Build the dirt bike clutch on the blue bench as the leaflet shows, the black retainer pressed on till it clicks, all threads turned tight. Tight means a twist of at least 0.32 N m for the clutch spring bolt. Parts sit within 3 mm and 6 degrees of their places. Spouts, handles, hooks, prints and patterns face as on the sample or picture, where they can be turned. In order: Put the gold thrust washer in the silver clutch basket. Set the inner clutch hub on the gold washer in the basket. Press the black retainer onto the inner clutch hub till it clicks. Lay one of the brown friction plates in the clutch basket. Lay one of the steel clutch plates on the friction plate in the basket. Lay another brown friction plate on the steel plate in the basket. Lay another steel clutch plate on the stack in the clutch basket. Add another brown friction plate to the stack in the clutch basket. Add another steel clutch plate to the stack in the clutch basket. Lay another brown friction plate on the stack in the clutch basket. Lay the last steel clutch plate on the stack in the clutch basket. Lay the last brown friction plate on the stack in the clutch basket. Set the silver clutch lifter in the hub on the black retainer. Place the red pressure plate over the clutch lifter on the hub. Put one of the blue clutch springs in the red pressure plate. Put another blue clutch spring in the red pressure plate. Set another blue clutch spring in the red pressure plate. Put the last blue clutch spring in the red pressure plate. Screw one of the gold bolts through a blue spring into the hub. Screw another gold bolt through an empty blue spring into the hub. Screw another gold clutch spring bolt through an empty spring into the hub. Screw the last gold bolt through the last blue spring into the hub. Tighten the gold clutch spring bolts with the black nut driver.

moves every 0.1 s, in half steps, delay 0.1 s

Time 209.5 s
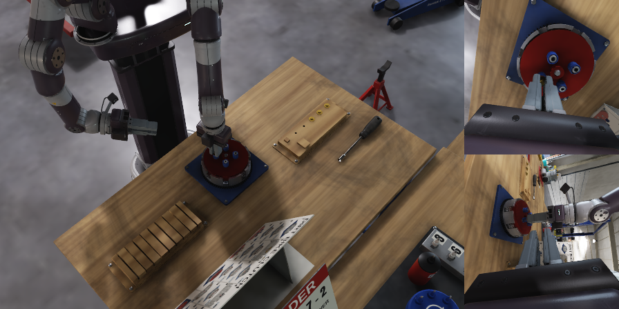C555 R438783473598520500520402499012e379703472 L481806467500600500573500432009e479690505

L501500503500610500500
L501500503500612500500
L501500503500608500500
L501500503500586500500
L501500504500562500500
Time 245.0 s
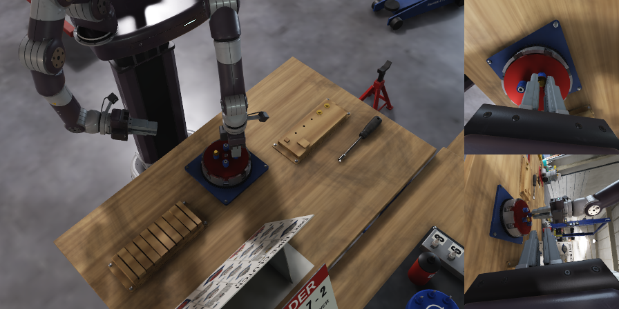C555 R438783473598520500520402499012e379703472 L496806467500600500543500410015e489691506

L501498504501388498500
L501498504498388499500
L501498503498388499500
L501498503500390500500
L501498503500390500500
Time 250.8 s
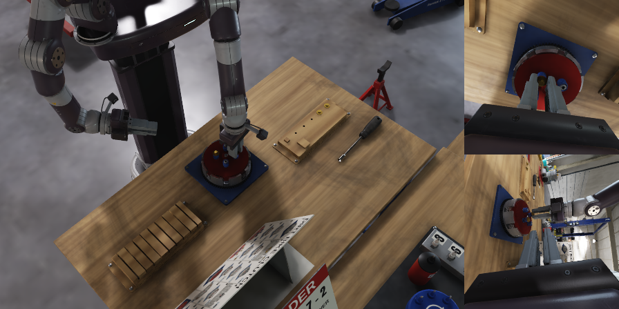C555 R438783473598520500520402499012e379703472 L496805467500600500441500419018e489690506

L514474507500484500500
L527476514500466500503
L540488518500440500500
L552502522500418500500
L555510523500408500500
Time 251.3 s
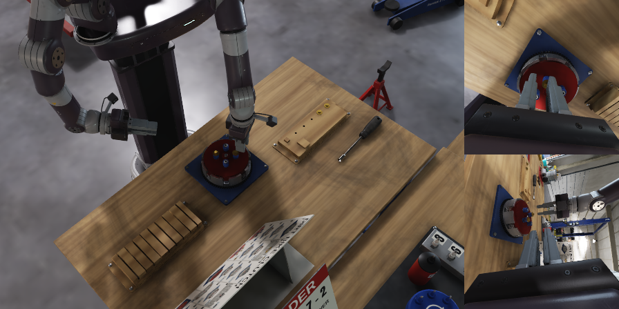C555 R438783473598520500520402499012e379703472 L504801470500600499481499402021e494686508

L557510524500404500500
L557510526501404498500
L557510526501404498500
L554510527501404498503
L553510529500402500500
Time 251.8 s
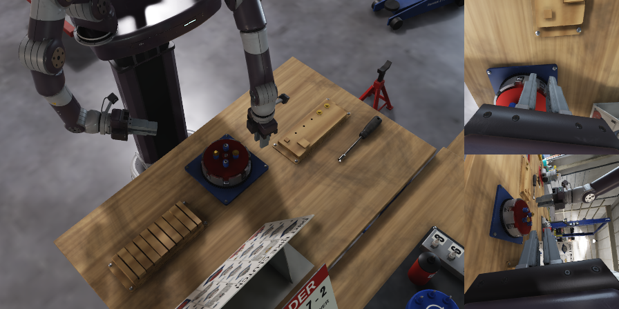C555 R438783473598520500520402499012e379703472 L519804476500600500565500424023e504689512

L553512531500402500500
L552512533501406498500
L552510535501406498500
L551510537501404498503
L548510538501404498500
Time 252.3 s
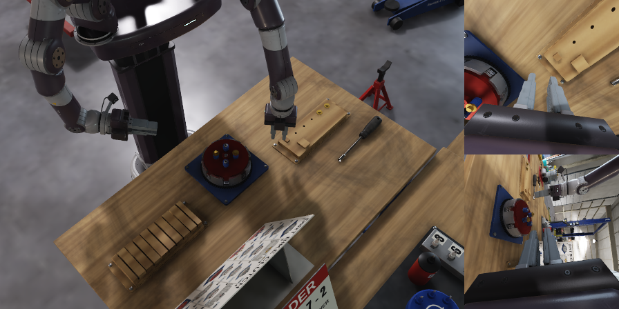C555 R438783473598521500521402499012e379703472 L534808485500600500600500505027e514691516

L548512538501404498500
L548512538500404500500
L548510540500402500500
L548510540501404498500
L547510542501404498503
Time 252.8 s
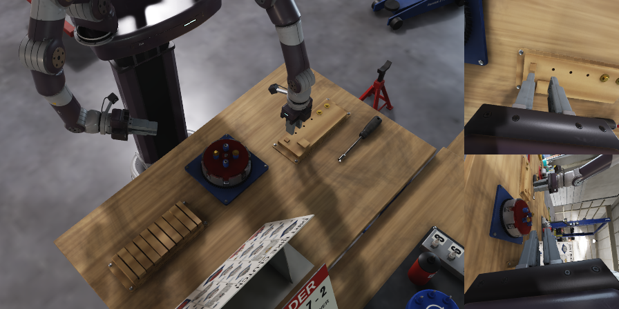C555 R438783473598521500521402499012e379703472 L547811495500600501558500582027e523694523

L545510543501404498500
L543510542501404498504
L542512544501404498500
L539510545501404498505
L539510547501404498500
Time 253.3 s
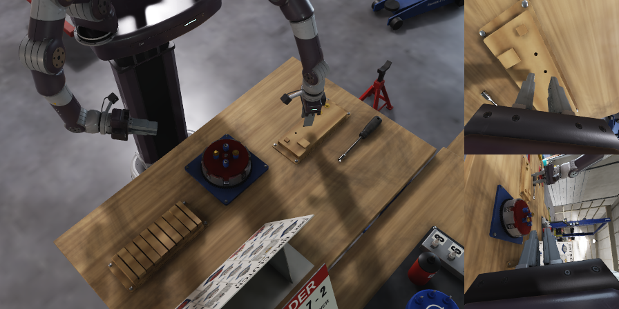C555 R438783473598521500521402499012e379703472 L559815507499600501471499596032e532698530

L538510549501404498500
L538510549499404497500
L536510544499408497500
L531508540500420500500
L523506531500436500503
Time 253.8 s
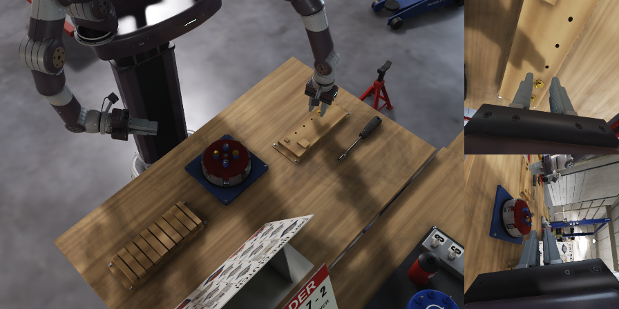C555 R438783473598521500521402499012e379703472 L568818519499600500409499541032e538701539

L512502519501464498500
L504500508
hold
hold
hold
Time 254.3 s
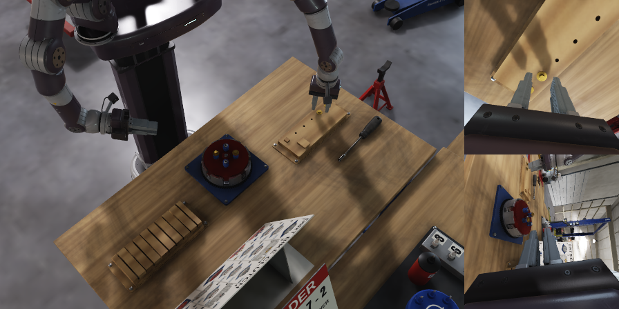C555 R438783473598521500521402499012e379703472 L570818521500600500403500526035e539702541

hold
L499506502500500500489
L497514501500500500487
L497518501
L499518502500502500495
L499512502
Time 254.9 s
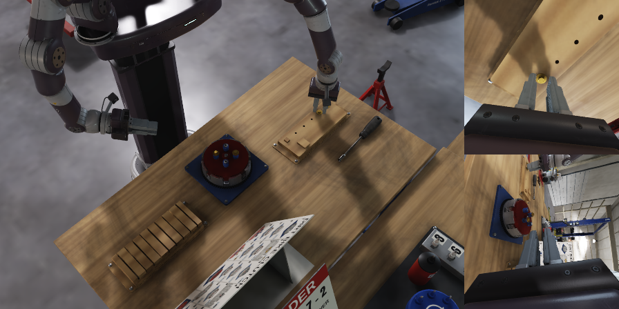C555 R438783473598521500521402499012e379703472 L570822521500600500403500526017e539705540

L499506502
hold
hold
L499498502500500500483
hold
